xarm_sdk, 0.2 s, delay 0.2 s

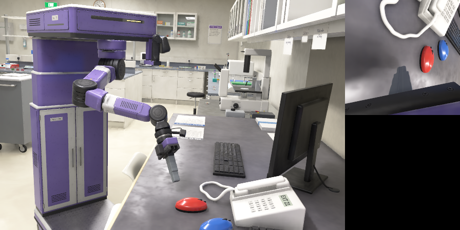R 1009 -107 894, 62 -12 -77, 76 -14 64, 0. Camera 1854 -824 1376, -76 62 -21, 62 78 5
arm.set_servo_cartesian([1009.3, -107.1, 893.9, 140.4, 0.4, 79.4])
arm.set_gripper_position(0)

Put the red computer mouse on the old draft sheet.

arm.set_servo_cartesian([1084.8, -129.7, 906.7, 140.4, 0.4, 79.3])
